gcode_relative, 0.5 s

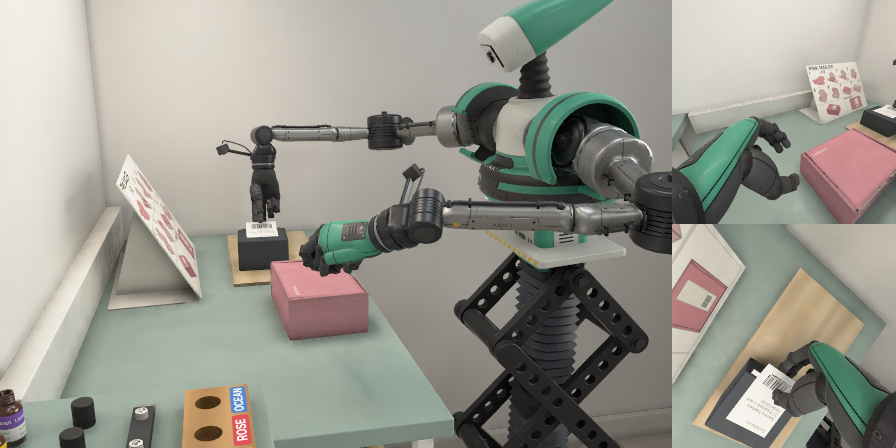R 584 -351 957, 2 71 -70, -3 -70 -71, 14, tips 15 32 124, 24 60 125, 6 62 125, -10 40 66, -22 39 60. L 504 250 1031, 9 -65 -76, -96 15 -24, 40, tips 16 -19 124, 24 -74 125, 6 -74 125, -10 -40 66, -22 -39 60. Base. Camera 685 1295 1377, -17 -95 -25, -98 18 -1

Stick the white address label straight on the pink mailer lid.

T1 G91 G1 X-0.1 Y-2.9 Z2.6 A0.0 B0.0 C0.0 S2.7
T1 M100 (thumb) 0.2 1.6 -0.1
T1 M100 (index) -0.2 -3.2 -0.1
T1 M100 (middle) 0.0 -2.8 0.0
T1 M100 (little) 0.2 -0.1 -0.4
T2 G91 G1 X0.0 Y0.0 Z0.0 A0.0 B0.0 C0.0 S39.8
